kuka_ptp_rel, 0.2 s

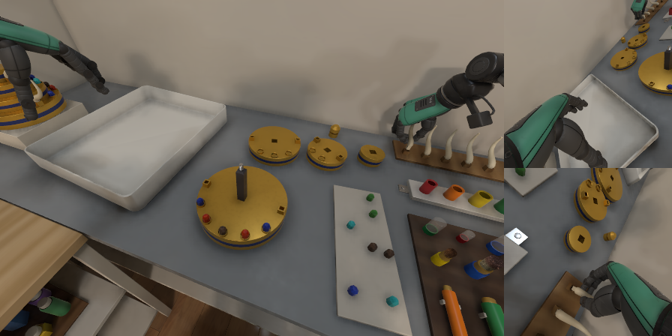R joints 92 60 -71 63 87 -70 -69, 646 -483 54, 15 -47 -87, 48 80 -36, 5, tips 15 38 124, 25 58 125, 7 58 125, -10 41 57, -22 42 52. L joints 124 71 -90 96 106 -72 -12, 563 303 223, 0 0 -100, -79 61 0, 96, tips 15 12 123, 21 -106 124, 4 -106 125, -13 -107 122, -28 -104 102. Torso joints 147. Base. Head -3 31. Camera 201 -5 405, 70 -4 -72, -5 -100 1

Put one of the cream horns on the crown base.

R: PTP_REL {A1 1.96, A2 2.11, A3 0.86, A4 6.38, A5 -1.66, A6 -3.16, A7 6.19}
R: GRIP(0.0)
